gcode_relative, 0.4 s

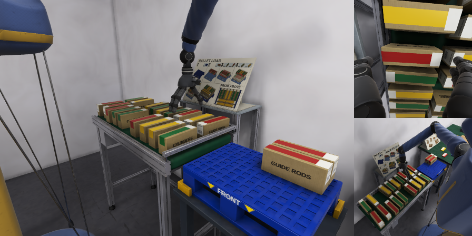R 621 -507 116, 0 0 -100, -90 43 0, 152, tips 0 -107 167, 15 106 168, -15 106 168. Base. Camera -343 -879 372, 87 39 -30, 41 -91 -2

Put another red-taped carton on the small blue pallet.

G91 G1 X2.8 Y-0.7 Z-28.7 A-0.4 B-0.2 C-0.5 S152.3
